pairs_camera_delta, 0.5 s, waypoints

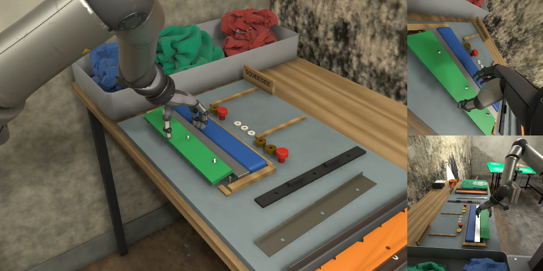R -46 -16 922, 6 85 53, 79 -37 50, 62, tips 13 2 105, 17 76 105, 3 76 105, -11 77 102. Base. Camera 582, -3 -82 -57

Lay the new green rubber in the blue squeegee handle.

position x=-37 y=-4 z=+20 rotation rx=+2.7 ry=+2.5 rz=+3.4 grip=+1 thumb thumb_x=+0 thumb_y=+0 thumb_z=+0 index index_x=+0 index_y=+0 index_z=+0 middle middle_x=+0 middle_y=+0 middle_z=+0 ring ring_x=+0 ring_y=+0 ring_z=+0 | base forward=+0 left=+0 turn_left=+0.0
